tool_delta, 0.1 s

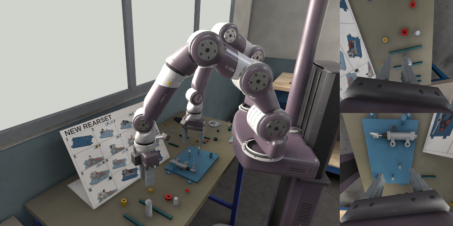R 109 525 891, 0 100 0, -92 0 39, 67. L -77 505 607, 0 100 0, 53 0 -85, 30. Base. Camera 623, 0 39 92, 100 0 0

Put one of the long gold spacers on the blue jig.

R459504499500500491493 L473485506500500501500 B500500500
